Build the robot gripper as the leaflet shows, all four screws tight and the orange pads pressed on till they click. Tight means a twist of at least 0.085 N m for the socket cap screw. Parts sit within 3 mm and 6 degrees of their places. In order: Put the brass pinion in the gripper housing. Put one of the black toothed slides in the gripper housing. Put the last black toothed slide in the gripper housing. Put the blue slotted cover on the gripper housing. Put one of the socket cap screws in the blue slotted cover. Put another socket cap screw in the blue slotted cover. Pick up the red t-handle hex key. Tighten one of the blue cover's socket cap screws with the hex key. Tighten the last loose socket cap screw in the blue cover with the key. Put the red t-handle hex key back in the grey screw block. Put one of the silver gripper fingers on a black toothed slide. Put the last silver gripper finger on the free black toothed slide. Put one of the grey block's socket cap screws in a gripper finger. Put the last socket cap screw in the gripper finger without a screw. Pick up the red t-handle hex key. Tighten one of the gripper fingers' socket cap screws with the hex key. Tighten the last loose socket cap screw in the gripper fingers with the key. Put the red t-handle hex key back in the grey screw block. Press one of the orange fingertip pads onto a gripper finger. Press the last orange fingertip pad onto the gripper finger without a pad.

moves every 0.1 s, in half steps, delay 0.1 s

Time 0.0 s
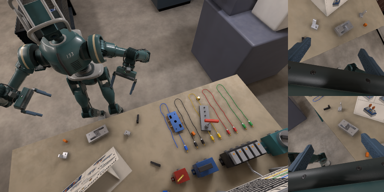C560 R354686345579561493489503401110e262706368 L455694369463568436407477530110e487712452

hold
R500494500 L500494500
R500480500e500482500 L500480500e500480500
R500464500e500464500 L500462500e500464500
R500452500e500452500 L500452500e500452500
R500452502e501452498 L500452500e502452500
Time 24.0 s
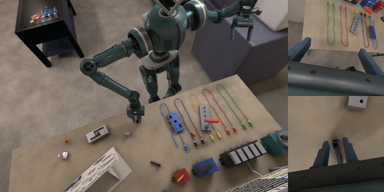C560 R473754343499594466400501504027e415663388 L640680443494568426404477487110e632699533

R500500500
hold
hold
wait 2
R498482500
R496462499500502500500
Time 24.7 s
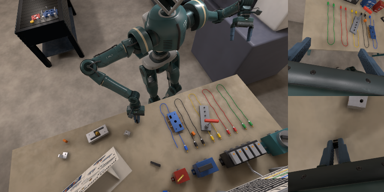C560 R473754343499594466400501504012e415663388 L640680443494568426404477487110e632699533

R482444492500508500500
R461438485500516500500
R443430477500522500500e479480548
R429428472500526500500
R420432468500530500500
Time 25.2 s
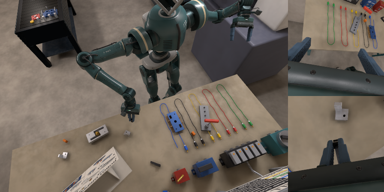C560 R464738339495594466401501516012e410658396 L640680443494568426404477487110e632699533

R412442468500534500500
R405458464500538500500
R400472461500540500500
R398488461500540500500e498504507
R396500462500540500500
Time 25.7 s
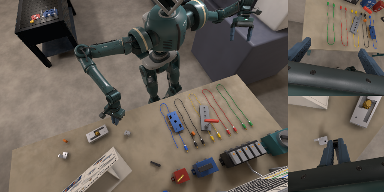C560 R440727330485594470412501547012e407654406 L640680443494568426404477487110e632699533

R396512462500540500500
R398524461500540502500
R403536464500538502500
R409546467500536502500
R416552469498532500500
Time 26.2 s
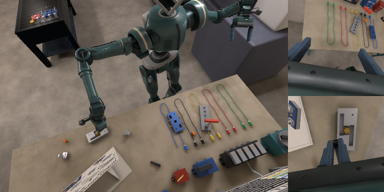C560 R414733320476594478434500575012e408656402 L640680443494568426404477487110e632699533

R427556473498528500500
R446546480500520500500
R464532486500514502500
R482516494
hold
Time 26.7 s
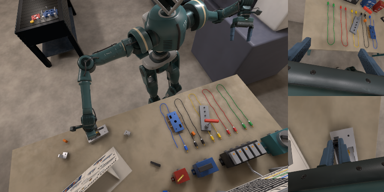C560 R399743314472594483449500586012e412660392 L640680443494568426404477487110e632699533

R502500500500500500500
hold
hold
R502504500
R502508501500500498500
